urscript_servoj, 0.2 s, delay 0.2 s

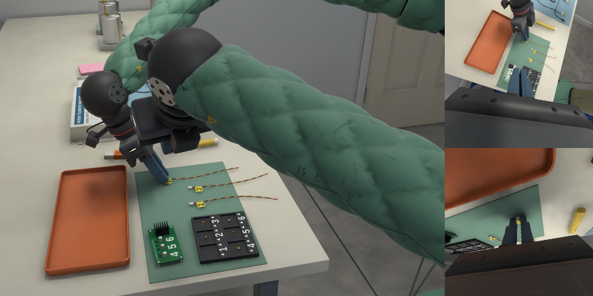R joints 107 35 -125 83 -52 85 48, 813 -242 15, -44 10 -89, -22 -98 0, 10. L joints 89 35 -78 93 111 -69 -31, 837 -11 218, 0 -62 -78, -100 -5 5, 2. Torso joints 533. Camera 959 600 571, -27 -82 -50, -95 32 0
servoj([1.8600, 0.6094, -2.1761, 1.4533, -0.9077, 1.4772, 0.8453]) # right
rq_move(233) # right
servoj([1.5604, 0.6152, -1.3574, 1.6204, 1.9401, -1.2003, -0.5336]) # left
rq_move(249) # left
set_torso([0.533])

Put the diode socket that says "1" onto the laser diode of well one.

servoj([1.8626, 0.6107, -2.1739, 1.4535, -0.9032, 1.4842, 0.8453]) # right
rq_move(255) # right
rq_move(255) # left
